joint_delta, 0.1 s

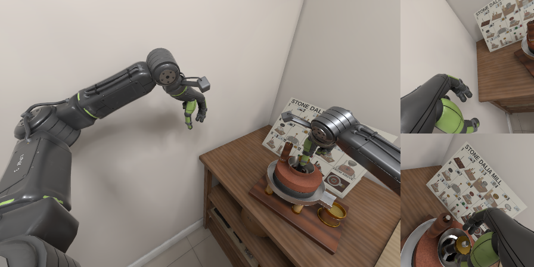R joints 82 18 -73 74 45 -86 65, 641 -90 219, 1 0 -100, 97 -23 1, 46, tips 15 16 125, 24 77 126, 6 76 125, -9 40 66, -21 39 59. L joints 93 60 -69 105 75 -84 38, 516 280 327, -1 0 -100, -100 10 1, 40, tips 15 -19 125, 24 -74 125, 6 -74 125, -10 -40 66, -22 -39 59. Torso joints 456. Base. Head 28 36. Camera 102 42 621, 72 38 -58, 47 -89 0

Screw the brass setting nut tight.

R499504501512500493505497t500503500i500498500m500498500r500500500l500500500 Lt500500500i500500500m500500500r500500500l500500500 B500500500
